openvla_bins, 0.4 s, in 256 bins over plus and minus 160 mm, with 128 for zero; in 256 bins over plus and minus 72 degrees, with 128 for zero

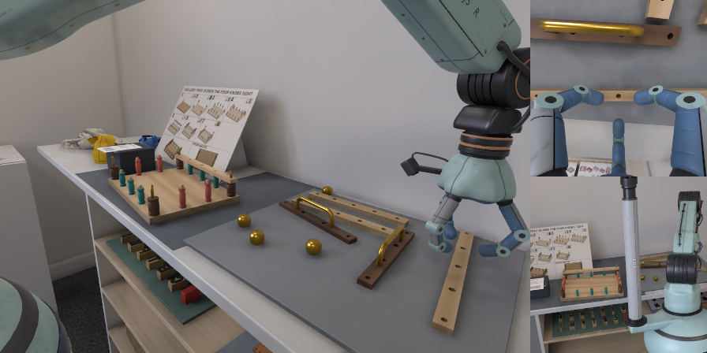R 302 111 470, -3 96 29, 92 -9 37, 46, tips 0 -31 132, 27 16 133, -27 16 133. Base. Camera 284, 3 -95 -30

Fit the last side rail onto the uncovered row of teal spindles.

127 135 130 128 128 128 83 128 128 128 128 128 128 128 128 128 128 128 128
